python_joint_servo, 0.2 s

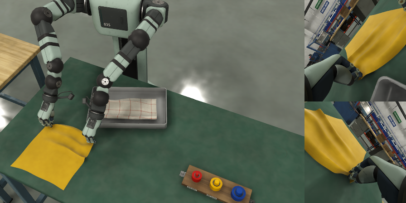R joints 112 9 37 74 38 8 -10, 670 -148 15, 8 -2 -100, 98 -18 8, 0, tips 13 34 105, 18 43 106, 3 39 105, -11 38 102. L joints 105 0 37 54 26 -6 -28, 704 56 14, 7 -2 -100, -98 19 -7, 0, tips 11 -42 98, 17 -31 101, 3 -38 105, -11 -38 103. Torso joints 652. Base. Camera 1354 482 1159, -62 -14 -77, -23 97 0
right.servo_j([1.957, 0.157, 0.646, 1.284, 0.672, 0.132, -0.180])
right.gripper.move(0.000)
right.move_thumb(0.013, 0.034, 0.105)
right.move_index(0.018, 0.043, 0.106)
right.move_middle(0.003, 0.039, 0.105)
right.move_ring(-0.011, 0.038, 0.102)
left.servo_j([1.835, -0.003, 0.648, 0.947, 0.457, -0.110, -0.488])
left.gripper.move(0.000)
left.move_thumb(0.011, -0.042, 0.098)
left.move_index(0.017, -0.031, 0.101)
left.move_middle(0.003, -0.038, 0.105)
left.move_ring(-0.011, -0.038, 0.103)
torso.move(0.652)
base.move(0.000, 0.000, 0.000)

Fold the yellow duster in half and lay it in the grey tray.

right.servo_j([1.965, 0.158, 0.647, 1.287, 0.674, 0.128, -0.180])
right.gripper.move(0.001)
right.move_thumb(0.020, 0.076, 0.076)
right.move_index(0.015, 0.016, 0.090)
right.move_middle(0.004, 0.027, 0.097)
left.servo_j([1.841, -0.005, 0.649, 0.946, 0.461, -0.115, -0.487])
left.move_thumb(0.017, -0.063, 0.085)
left.move_index(0.014, -0.016, 0.090)
left.move_middle(0.005, -0.026, 0.097)
